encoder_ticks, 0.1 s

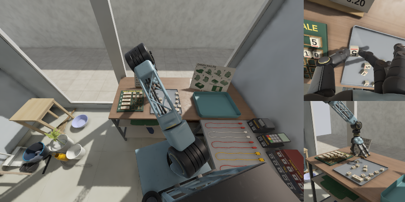R joints -16 57 -32 87 35 46 68, 813 -66 77, 0 -4 -100, -11 -99 4, 23, tips 0 -25 176, 30 115 165, 0 21 178, -30 114 166. Torso joints 562. Camera 13 182 908, 60 -18 -78, -29 -96 0
1862,2696,1685,3038,2443,2570,2824,23,0,-25,176,30,115,165,0,21,178,-30,114,166,562

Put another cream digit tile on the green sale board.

1876,2671,1735,3063,2394,2534,2659,8,0,-23,175,30,115,165,0,18,177,-30,119,161,562
